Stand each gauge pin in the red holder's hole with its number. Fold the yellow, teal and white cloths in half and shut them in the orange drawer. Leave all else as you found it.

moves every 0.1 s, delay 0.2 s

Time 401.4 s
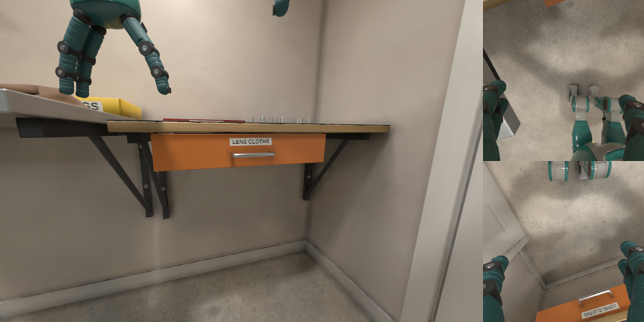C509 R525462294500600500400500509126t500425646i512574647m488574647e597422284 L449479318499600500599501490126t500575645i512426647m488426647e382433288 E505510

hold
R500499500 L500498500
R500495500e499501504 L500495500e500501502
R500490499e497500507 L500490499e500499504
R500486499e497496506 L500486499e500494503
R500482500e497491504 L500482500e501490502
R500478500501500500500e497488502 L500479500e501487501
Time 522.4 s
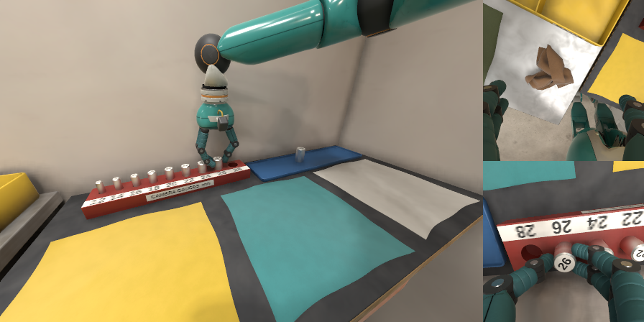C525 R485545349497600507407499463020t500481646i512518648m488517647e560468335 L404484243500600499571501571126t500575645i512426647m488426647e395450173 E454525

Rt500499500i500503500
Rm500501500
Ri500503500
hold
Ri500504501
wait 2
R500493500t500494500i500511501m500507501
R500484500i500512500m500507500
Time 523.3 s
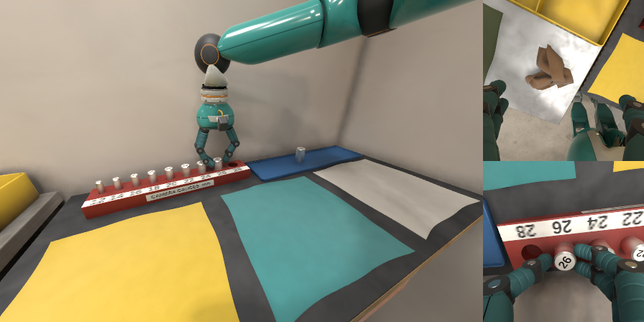C525 R485545349497600507407500463025t500478646i512520646m488520646e560468335 L404484243500600499571501571126t500575645i512426647m488426647e395450173 E454525

R505476502t500494500i500508500
R512473504i500501500m500503500
R525480509499500500500i500497500e522485497
R537492514498500499500e530488496
R542498517498500499500
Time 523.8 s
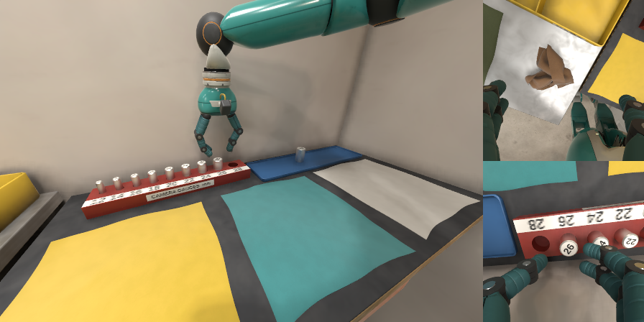C525 R488535350497600507407500463039t500472646i512530647m488527646e563464335 L404484243500600499571501571126t500575645i512426647m488426647e395450173 E454525

R542501516498500499500
R541500516
R542501516498500499500
R543501517
R543501517498500499500
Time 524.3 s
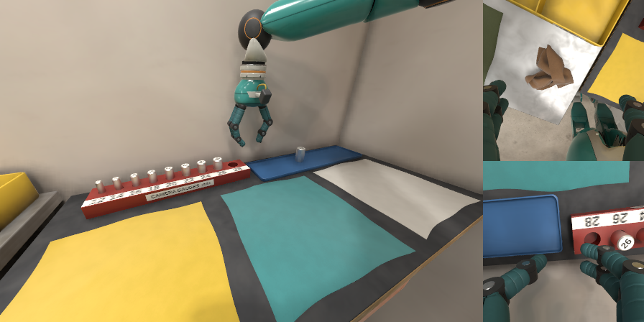C525 R510533358498600505407499463039t500472646i512528647m488527647e580459331 L404484243500600500571501571126t500575645i512426647m488426647e395450173 E454525

R542501516
R541501516499500499500
R541502516499500499500
R541504516498500499500
R534508514
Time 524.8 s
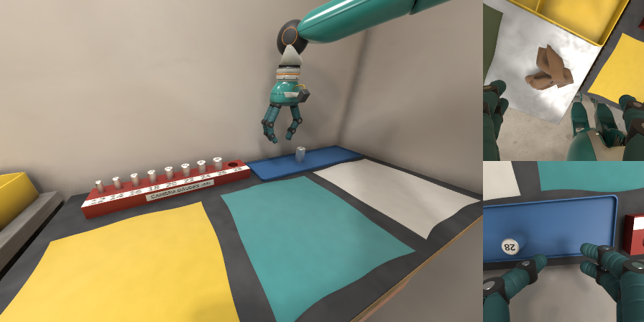C525 R531534366499600502407500463039t500472646i512528647m488527647e594456325 L404484243500600500571501571126t500575645i512426647m488426647e395450173 E454525

R525512511
R517511507
R510508504
R504504502
hold
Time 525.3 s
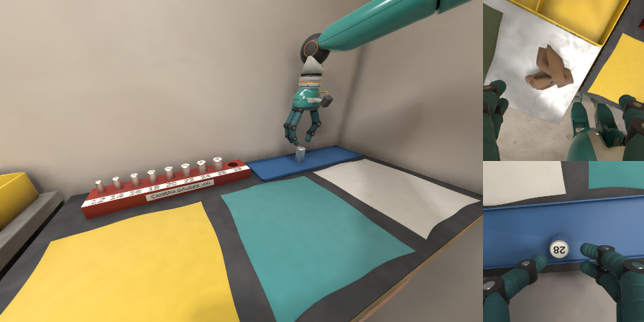C525 R550538374500600500407500463039t500472646i512527647m488527647e599456322 L404484243500600499571501571126t500575645i512426647m488426647e395450173 E454525

R500500500
hold
Rt500503500i500497500m500497500
R500502500t500504499i500496499m500497499
R500504500t500502500i500497500m500498500
R500507500t500506499i500495499m500496499
R500509500t500500501i500499500m500500501
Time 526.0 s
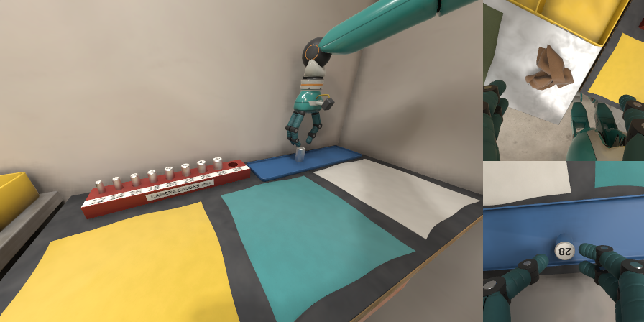C525 R551540374500600500407500463035t500474645i512526647m488525646e599456322 L404484243500600499571501571126t500575645i512426647m488426647e395450173 E454525

R500511500t500499500i500501500
R500511500i500502500
R500510500
R500508500
R500506500
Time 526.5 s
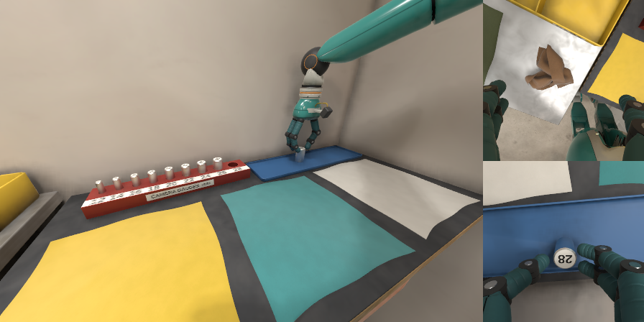C525 R551545374500600500407500463033t500475645i512524646m488525647e598458323 L404484243500600499571501571126t500575645i512426647m488426647e395450173 E454525

R500504500
hold
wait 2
Rt500505500i500496500m500494499
hold
Ri500496500
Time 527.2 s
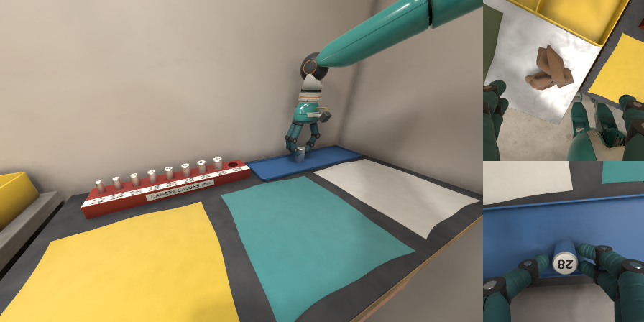C525 R551548374500600500407500463034t500474645i512525646m488525647e598459324 L404484243500600499571501571126t500575645i512426647m488426647e395450173 E454525

Rt500504500i500496500m500496500
Rt500501500i500499500m500499500
Rt500506498i500496499m500496499
Rt500511496i500492497m500492497
Rt500515494i500489496m500489496
Rt500513495
Rt500513495i500489497m500490497
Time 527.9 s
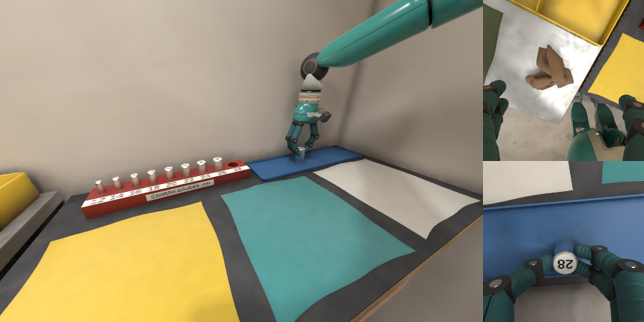C525 R551548374500600500407500463021t500481645i512519646m488518646e598459324 L404484243500600499571501571126t500575645i512426647m488426647e395450173 E454525

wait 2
R500492500
R500484500
R500476500
R499470499
R494466497
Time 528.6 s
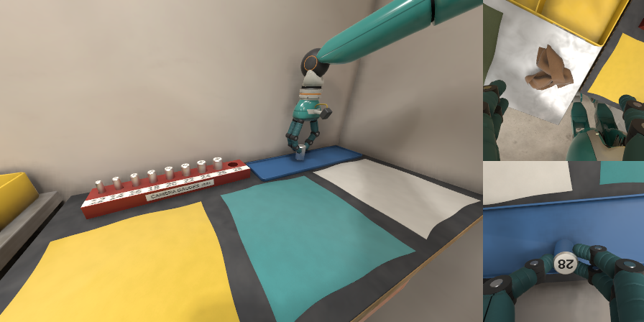C525 R551544374500600500407500463019t500482645i512519646m488517646e598458323 L404484243500600499571501571126t500575645i512426647m488426647e395450173 E454525

R486468494e498490499
R475480490e492493503
R466492487e488501507
R463499486e484506510
R462500486e483506510
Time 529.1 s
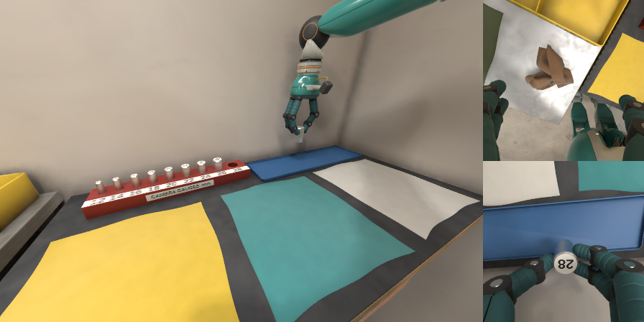C525 R545529372500600500407500463019t500482645i512519646m488517646e598453322 L405484243499600500571501571126t500575645i512426647m488426647e395450173 E454525

R462500486500500501500e481505510
R463501486
R462499486
R462501486
R462500486500500501500
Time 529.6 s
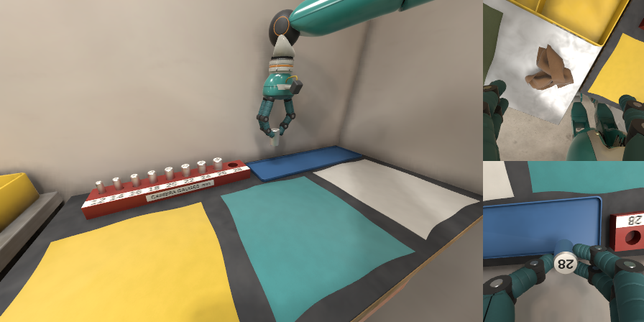C525 R524529364499600500407499463019t500482645i512519646m488517646e588456327 L404484243500600499571501571126t500575645i512426647m488426647e395450173 E454525

R462500486
R463503486
R466507487
R476514492
R487519496e487507503
